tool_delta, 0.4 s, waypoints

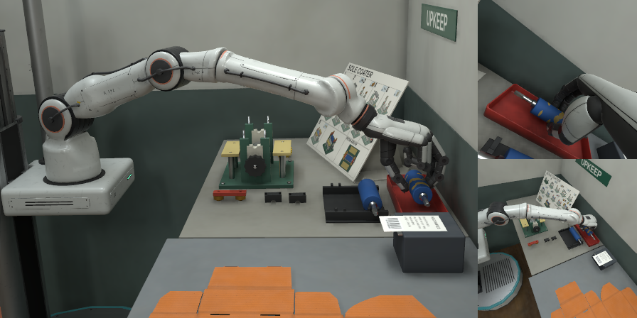R 397 469 1339, 25 97 -2, 96 -25 -12, 37, tips 22 38 176, 34 95 178, 9 96 177, -15 61 79, -31 60 72. Base. Camera 532, -1 28 96, 100 5 0

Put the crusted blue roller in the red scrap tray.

R500496520500500500488t500499500i500500500m500500500r500501500l501500500 B500500500
